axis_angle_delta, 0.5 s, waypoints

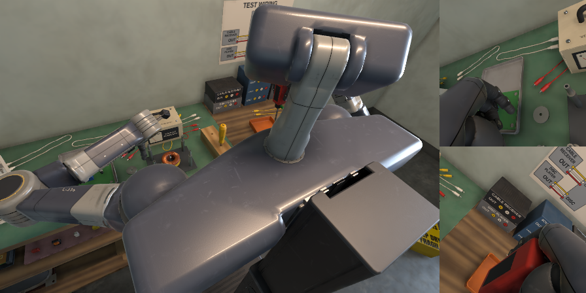R 396 -374 321, 0 0 -100, 100 0 0, 36, tips 16 13 124, 21 64 126, 4 64 126, -13 54 121, -28 56 109. L 459 205 174, 0 0 -100, -88 -47 0, 35, tips 15 -12 125, 15 -80 126, 6 -43 74, -10 -40 66, -21 -39 59. Base. Camera -118 230 789, 57 -38 -73, -48 -87 8

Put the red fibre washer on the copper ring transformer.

right position: 0.0 0.0 0.1; gripper: 2.1; thumb: 0.2 3.6 -0.9; index: -0.2 -2.3 -0.9; middle: 0.1 -1.3 -0.5; ring: 0.0 0.0 0.0
left position: -3.8 14.2 -0.9; rotation: 0.01 0.01 1.00 35.3; gripper: 4.0; thumb: 0.0 0.3 0.0; index: 0.0 -0.4 0.0; middle: 0.0 0.0 0.1; ring: 0.0 0.0 0.0; little: 0.0 0.0 0.1
base: 0.0 0.0 0.0
